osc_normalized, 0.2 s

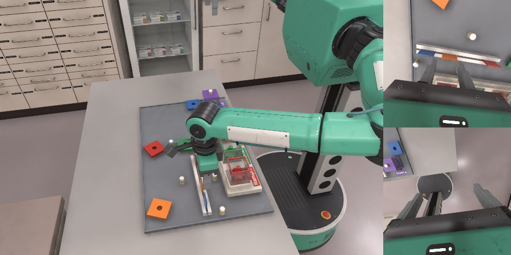R 416 -268 317, 0 0 -100, 0 -100 0, 110. L 595 389 75, 0 0 -100, -3 -100 0, 44. Base. Camera 709 896 716, -12 -74 -66, -98 19 -3

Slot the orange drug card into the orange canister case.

[0.000, 0.000, 0.000, 0.000, 0.000, 0.000, -1.00, -0.001, 0.002, -0.001, 0.000, 0.000, 0.000, 0.20, 0.000, 0.000, 0.000]
